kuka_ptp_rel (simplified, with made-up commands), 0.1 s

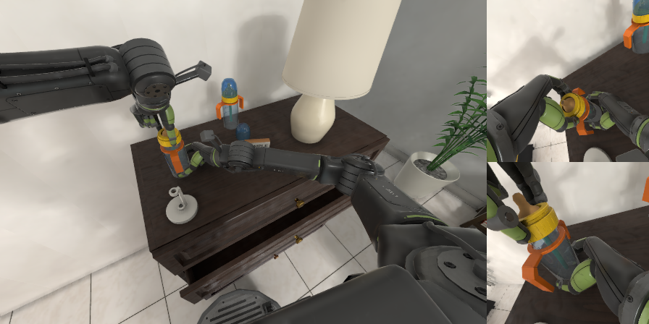R joints 58 33 -72 103 -141 34 -83, 524 51 24, -1 84 -54, 100 1 -1, 52, tips 15 12 124, 24 78 125, 6 81 125, -10 42 56, -22 41 51. L joints 113 19 -99 96 74 -91 95, 524 51 153, -1 3 -100, -94 -33 0, 50, tips 15 -14 124, 24 -79 125, 6 -79 125, -10 -43 56, -22 -42 51. Torso joints 408. Base. Camera 100 -24 457, 65 -21 -73, -30 -95 0

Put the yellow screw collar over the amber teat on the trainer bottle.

R: GRIP(37.6)
L: PTP_REL {A1 -0.35, A2 -0.93, A3 -0.13, A4 -0.79, A5 0.23, A6 -1.81, A7 4.05}
L: GRIP(34.9)
